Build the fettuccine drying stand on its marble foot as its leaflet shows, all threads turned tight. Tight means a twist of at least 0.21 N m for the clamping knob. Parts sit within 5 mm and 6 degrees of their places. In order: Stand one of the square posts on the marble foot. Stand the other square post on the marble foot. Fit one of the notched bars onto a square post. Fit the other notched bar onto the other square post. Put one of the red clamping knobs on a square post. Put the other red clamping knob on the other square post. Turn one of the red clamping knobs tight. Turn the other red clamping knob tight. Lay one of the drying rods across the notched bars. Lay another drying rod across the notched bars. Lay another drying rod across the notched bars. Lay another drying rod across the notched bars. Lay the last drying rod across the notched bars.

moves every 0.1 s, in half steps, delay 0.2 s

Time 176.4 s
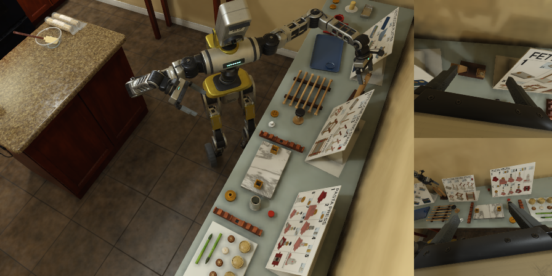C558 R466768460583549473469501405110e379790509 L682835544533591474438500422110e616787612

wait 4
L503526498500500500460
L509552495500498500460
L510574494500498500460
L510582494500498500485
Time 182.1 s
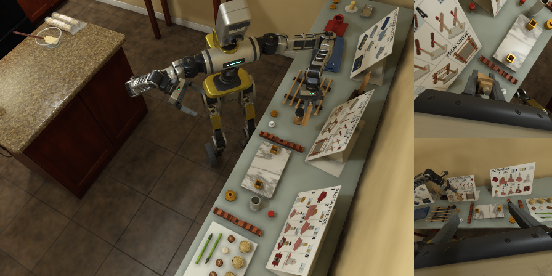C558 R466768460583549473469501405110e379790509 L591832484493591459401500516024e627795569

L403522442498524501500
L403524442498524501500
L408528446500522500500
L418528452500518500500e465512425
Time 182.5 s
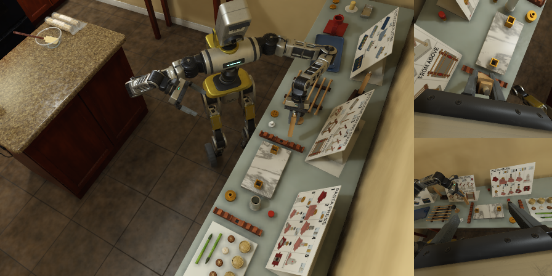C558 R466768460583549473469501405110e379789509 L567837469485591461407500537024e622800547

L436528462498514501500
L456528475498510501500
L477522489500506500500
L492510495
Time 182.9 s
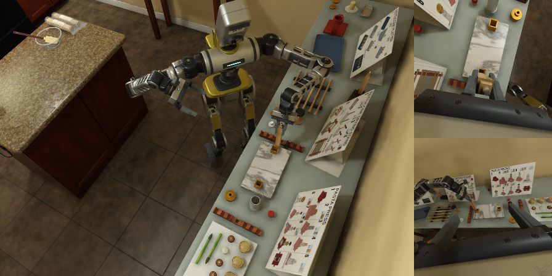C558 R466768460583549473469501405110e379790508 L555843463481591462411500545024e615803534

hold
hold
L499508498
L498518497
L498522497500502500500
